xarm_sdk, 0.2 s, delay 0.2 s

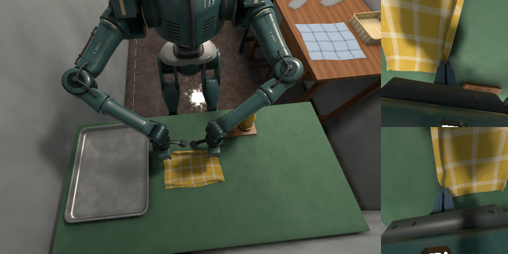R 478 -156 18, 5 1 -100, 100 7 5, 2. L 487 48 17, 4 0 -100, -99 10 -4, 2. Base. Camera 714 -54 796, -42 2 -91, 11 99 -2
right.set_servo_cartesian([477.8, -156.1, 18.3, 177.1, -0.2, 94.0])
right.set_gripper_position(17)
left.set_servo_cartesian([486.6, 47.9, 16.8, -177.8, 0.1, -95.7])
left.set_gripper_position(19)
base.move(0.0, 0.0, 0.0)

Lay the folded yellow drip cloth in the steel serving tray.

right.set_servo_cartesian([476.5, -155.5, 104.9, 169.4, 0.5, 91.9])
right.set_gripper_position(2)
left.set_servo_cartesian([486.3, 49.0, 90.6, -171.4, 0.5, -97.3])
left.set_gripper_position(3)
base.move(0.0, 0.2, 0.0)
